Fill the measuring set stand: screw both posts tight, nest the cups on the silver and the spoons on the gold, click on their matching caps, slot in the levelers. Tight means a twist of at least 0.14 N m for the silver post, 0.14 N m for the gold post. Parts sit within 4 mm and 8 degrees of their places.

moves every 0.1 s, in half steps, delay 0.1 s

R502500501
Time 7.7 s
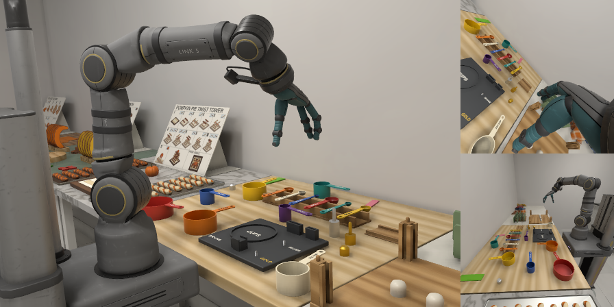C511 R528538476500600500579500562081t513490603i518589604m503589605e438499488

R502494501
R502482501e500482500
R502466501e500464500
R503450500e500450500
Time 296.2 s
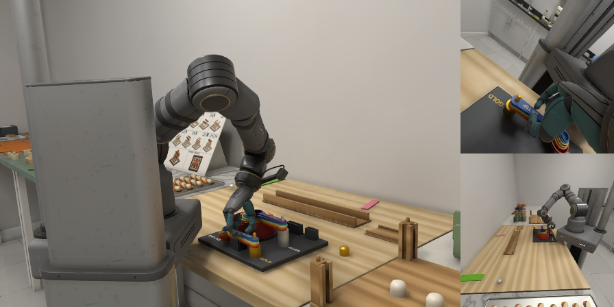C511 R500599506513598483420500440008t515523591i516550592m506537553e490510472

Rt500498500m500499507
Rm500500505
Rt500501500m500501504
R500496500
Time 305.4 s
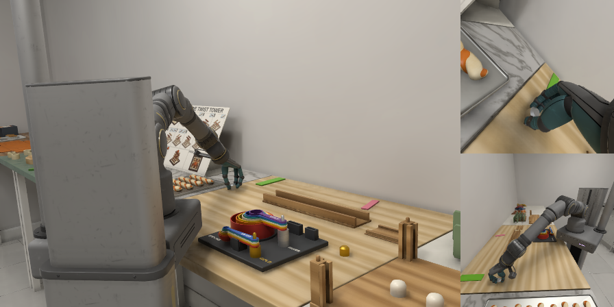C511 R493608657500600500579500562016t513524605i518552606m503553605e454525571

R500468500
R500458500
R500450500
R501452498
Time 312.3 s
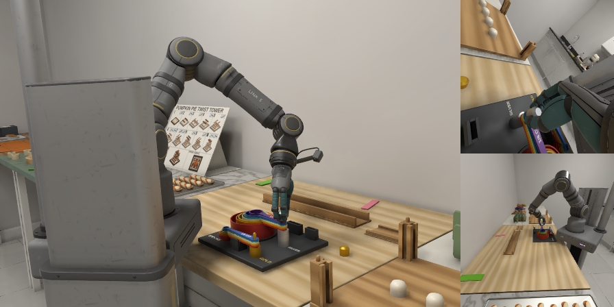C511 R524590512499600497463497407014t514525604i518550605m504552604e470497550

R498510503
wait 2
R498504503
R498498503
R498496503
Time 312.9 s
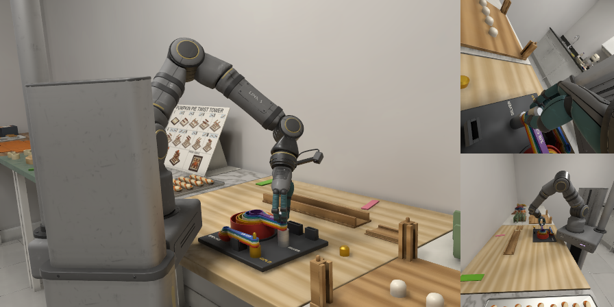C511 R524590512499600497463497407013t514525604i518550605m503552604e470497550

R498494503
Rt499515495
hold
hold
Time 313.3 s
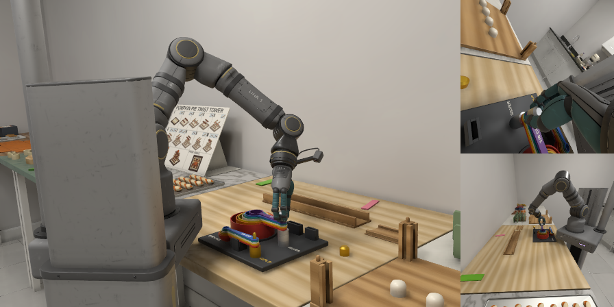C511 R524590512499600497463497407015t514525604i518551605m503553605e470497550

hold
R498500503t499511497i500492497m500495498
Rt500504499i500497499m500498499
Rt500499500i500501500m500501500
R499500502t500499500i499501500m500501500
Rt500498500i499502500m500502500
Rt500498500i500502500m500502500
Rt499494500i500507500m500506500
Rt499493500i500511500m500507500
Ri500509500
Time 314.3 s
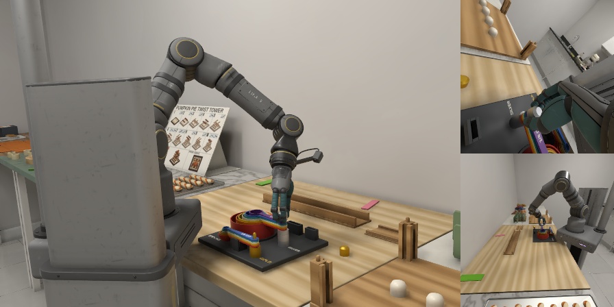C511 R524590513499600497463497407027t514519605i518559605m503559605e470497550

Rt499497500i500504500
hold
Rm500501500
R499498502
R499488502
R500474500
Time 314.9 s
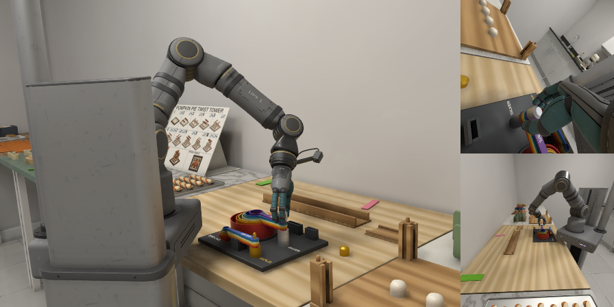C511 R524590513499600497463497407034t513516605i518563605m503563605e469497550

R500460500
R500456500
R500468500e491482483
hold
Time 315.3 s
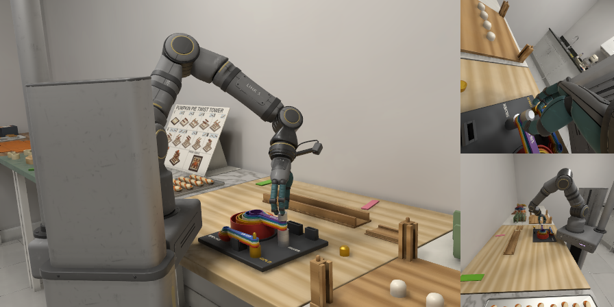C511 R524583512499600497463497407034t513516605i518563605m503563605e466493547

hold
hold
hold
R521508496500508500500t500499500
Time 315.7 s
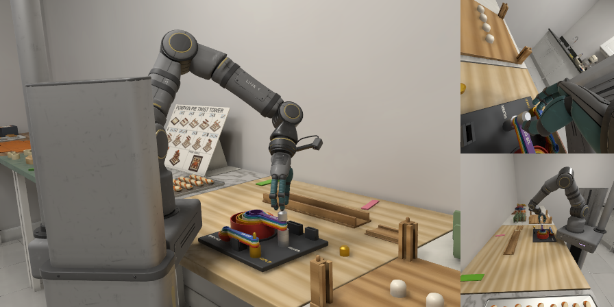C511 R524582512499600497463497407034t513516605i518563605m503563605e467492546

R545516487500518500500
R572530479501530498500
R585538475503538500500
R595548472504546498500
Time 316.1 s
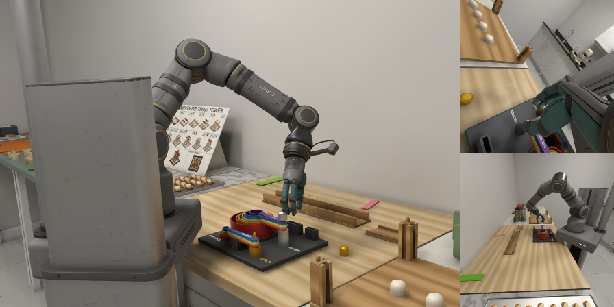C511 R535586509499600497448497414035t513515605i518563605m503563605e480502548

R599554470504550498500
R590554471502546497500
R577550476502536497500
R557540481502524497500
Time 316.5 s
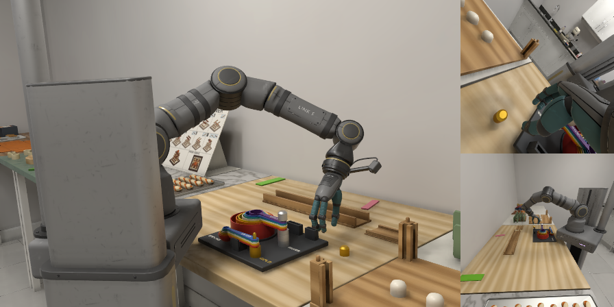C511 R552596504498600499426498433035t513515605i518563605m503563605e499520540

R543530487502516497500
R525516494
R511506499501504498500
R502500501
